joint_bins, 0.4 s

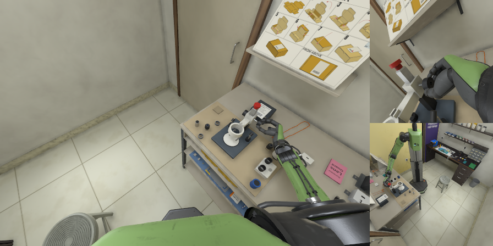R joints -5 38 65 13 110, 528 -462 149, 79 47 -39, 55 -83 12, 28, tips 15 24 124, 24 67 125, 7 67 125, -10 43 56. Torso joints 897. Base. Camera 122 -8 801, 57 -6 -82, -11 -99 0

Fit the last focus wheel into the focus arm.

130 126 126 130 125 35 128 128 128 128 128 128 128 128 128 128 128 128 128 128 128 128
